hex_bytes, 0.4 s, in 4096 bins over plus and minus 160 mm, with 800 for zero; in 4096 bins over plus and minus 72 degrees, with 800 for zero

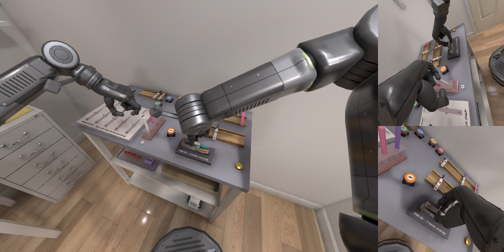R 22 378 298, -3 100 -8, 28 8 96, 10, tips 15 33 125, 23 59 125, 6 57 126, -10 41 62, -22 40 56. L -218 308 355, 6 100 0, -100 6 -8, 13, tips 17 -27 106, 18 -67 107, 7 -43 74, -9 -40 66, -21 -39 59. Base. Head -8 38. Camera 447, 1 71 71, 100 -2 0

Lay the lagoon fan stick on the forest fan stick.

8107F089E7777F380DFFF800800800800800800800800800800800800800800800803808800800800800DDC800800800800800800800800800800800800800800800800800800800800
